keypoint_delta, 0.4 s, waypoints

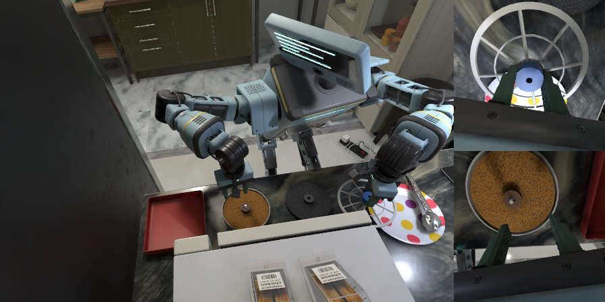R -31 737 456, -1 100 1, -96 0 -29, 56. L 380 722 410, 0 100 0, 15 0 99, 34. Base. Camera 1703, -6 75 66, 100 8 0

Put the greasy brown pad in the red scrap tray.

R498500501501500498501501498 L497500500499501491502501510 B501511529
